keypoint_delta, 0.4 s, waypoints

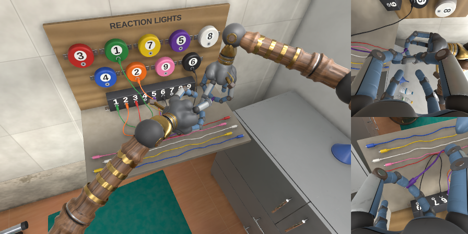R 189 659 660, -12 98 -15, -79 0 61, 6, tips 0 -16 161, 116 0 176, 0 10 162, -116 0 177. L 109 587 557, 58 35 74, -41 -66 63, 55, tips 0 37 178, 37 0 179, 0 -37 179, -37 0 178. Base. Camera 821, 3 77 64, 100 -4 0

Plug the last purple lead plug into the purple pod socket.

R501501501494500504504500496t500506496i500500500m500490492r500500499 L548528555505512489490486515t500493500i490500499m500509499r509500499 B500500500
